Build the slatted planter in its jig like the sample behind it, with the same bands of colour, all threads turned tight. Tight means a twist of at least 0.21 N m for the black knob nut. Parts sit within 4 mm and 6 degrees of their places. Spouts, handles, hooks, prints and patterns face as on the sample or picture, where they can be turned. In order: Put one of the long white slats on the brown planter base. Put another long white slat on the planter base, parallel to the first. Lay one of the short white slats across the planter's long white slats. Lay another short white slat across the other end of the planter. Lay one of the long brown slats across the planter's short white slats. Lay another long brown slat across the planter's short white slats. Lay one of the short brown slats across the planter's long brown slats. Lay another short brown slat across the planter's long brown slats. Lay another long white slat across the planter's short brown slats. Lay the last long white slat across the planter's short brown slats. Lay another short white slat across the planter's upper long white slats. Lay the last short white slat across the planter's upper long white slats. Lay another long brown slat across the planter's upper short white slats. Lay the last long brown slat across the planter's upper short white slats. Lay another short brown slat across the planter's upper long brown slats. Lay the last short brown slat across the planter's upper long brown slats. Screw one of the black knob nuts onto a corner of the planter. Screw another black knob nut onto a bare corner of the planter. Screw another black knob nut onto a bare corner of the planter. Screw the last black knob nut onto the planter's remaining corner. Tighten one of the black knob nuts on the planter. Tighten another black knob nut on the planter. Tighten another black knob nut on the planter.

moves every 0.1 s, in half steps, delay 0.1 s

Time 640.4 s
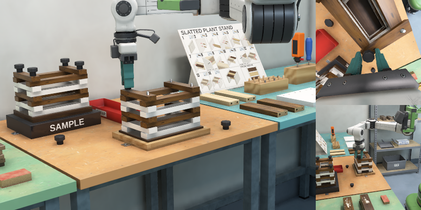C514 R474577640500600500525500403038e556518647

R501500498500384500500
R501500498500384500500
R500500500500384500500
R500498500500384500500
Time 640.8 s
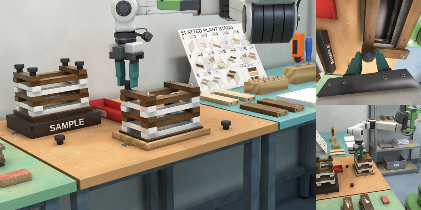C514 R474577639500600500587500451038e556518647

R500500500500382500500e502512501
R502500501500382500500
R500500500499384502500
R500498500499384502500
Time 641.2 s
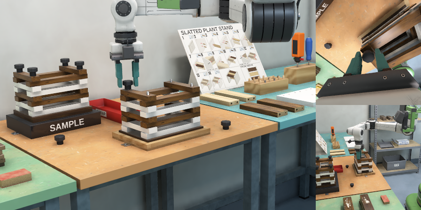C514 R474577640500600500595500532038e556520647

R500498500500382500500
R500498500502382501500
R501500498500384500500
R501500498500384500500
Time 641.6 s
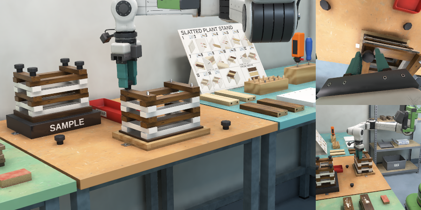C514 R474577640500600500540500592038e556519647

R500500500500384500500
R500498500499384502500
R500498500500384500500
R500500500500382500500
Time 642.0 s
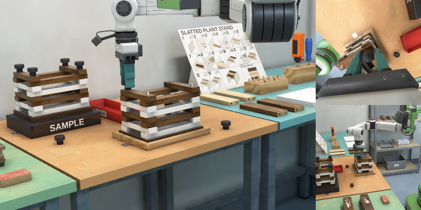C514 R474577640500600500459500591038e556520647

R500500500500382500500e500506500
R500500500500384500500
R501498498500384500500
R501498498500382500500
